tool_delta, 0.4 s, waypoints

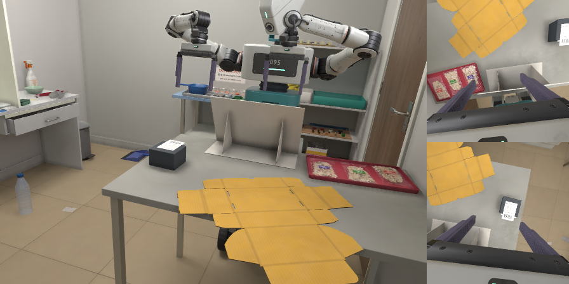R -66 201 1237, -6 98 -17, -96 -1 28, 128. L 285 188 1207, 0 100 0, -95 0 32, 128. Base. Camera 531, 2 33 94, 100 -6 0

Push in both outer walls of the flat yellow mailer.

R553454524485509503500 L540476510502505553500 B500500500
